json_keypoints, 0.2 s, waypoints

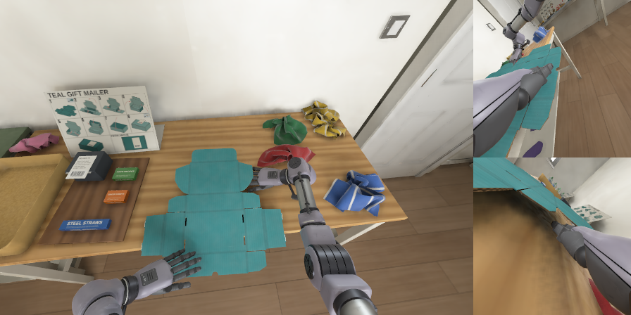R 644 -100 788, 21 27 -94, 7 95 29, 29, tips 56 104 74, 30 143 97, 5 153 102, -20 145 98, -44 122 85. L 285 210 806, 7 -12 -99, -49 86 -14, 29, tips 56 -104 74, 30 -143 97, 5 -154 102, -20 -145 98, -44 -120 88. Base. Head 0 52. Camera 235 0 1529, 62 0 -79, 0 -100 0
{"right": {"points": [619.6, -132.5, 900.9, 642.8, -123.2, 781.0, 646.0, -76.2, 795.4], "thumb": [56.1, 103.8, 74.2], "index": [30.3, 143.0, 97.1], "middle": [5.0, 153.1, 102.1], "ring": [-20.1, 144.7, 97.8], "little": [-44.2, 121.7, 85.2]}, "left": {"points": [277.2, 224.5, 924.6, 273.3, 231.0, 802.3, 297.3, 188.4, 809.3], "thumb": [55.9, -103.9, 74.3], "index": [30.3, -142.9, 97.1], "middle": [5.0, -153.7, 101.9], "ring": [-20.1, -144.5, 97.6], "little": [-43.8, -120.0, 88.2]}, "base": [0.0, 0.0, 0.000], "head": [-0.001, 0.907]}

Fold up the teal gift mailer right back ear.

{"right": {"points": [619.8, -134.0, 901.3, 643.1, -124.4, 781.5, 646.3, -78.0, 795.7], "thumb": [55.9, 103.9, 74.2], "index": [30.0, 143.0, 97.2], "middle": [5.0, 152.6, 102.4], "ring": [-19.9, 144.7, 97.8]}, "left": {"points": [318.2, 199.4, 929.1, 316.1, 202.2, 806.7, 343.3, 162.5, 815.1], "index": [30.1, -142.7, 97.3], "middle": [5.0, -152.9, 101.5], "ring": [-20.3, -144.3, 97.1], "little": [-44.6, -122.0, 85.2]}, "base": [0.1, -0.1, 0.000]}
